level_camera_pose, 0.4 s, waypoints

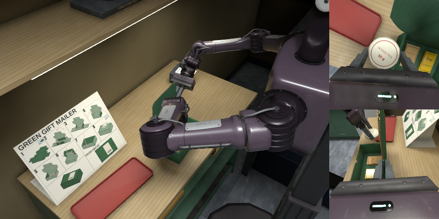R 43 888 1040, -43 51 -74, -86 0 50, 5. L -24 955 792, -34 93 13, 35 0 94, 82. Base. Camera 1076, -1 68 74, 100 1 0
R511722510457551426414500550005 L494739448466593513535500594082 B500500500

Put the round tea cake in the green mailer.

R511722510457551426413500550000 L507739470467593513537500593073
